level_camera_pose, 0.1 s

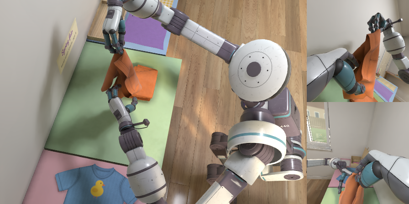R -72 1109 928, 26 87 -41, -48 -25 -84, 0, tips 22 54 150, 31 70 154, 6 68 152. L -46 1325 844, 24 42 88, 81 41 -41, 71, tips 21 -13 153, 30 -104 155, 5 -105 155. Base. Camera 2389, 5 85 52, 100 -6 0
R482777482526587459452475416000t500500500i500500500m500500500 L488831461524542588581541459071t500500500i500500500m500500500 B500500500

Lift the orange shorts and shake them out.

Rt503519491i498482492m500496498 L490833465523542588581541459065t500495500i500504500m500503500
